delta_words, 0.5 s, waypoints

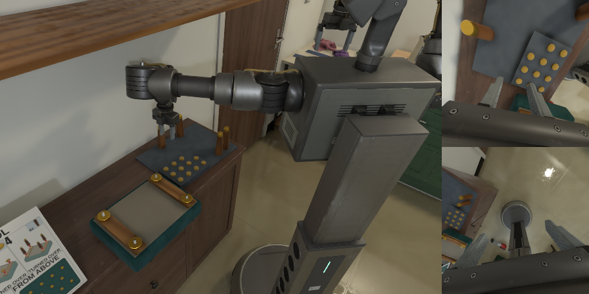R 450 389 1104, 0 100 0, 99 0 13, 110. L -189 789 1022, 0 100 0, 86 0 -51, 47. Base. Camera 970, 4 64 77, 100 -6 0

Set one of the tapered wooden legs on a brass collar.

R right 0 L left 40 down 2 away 103 ccw 44 B500500500
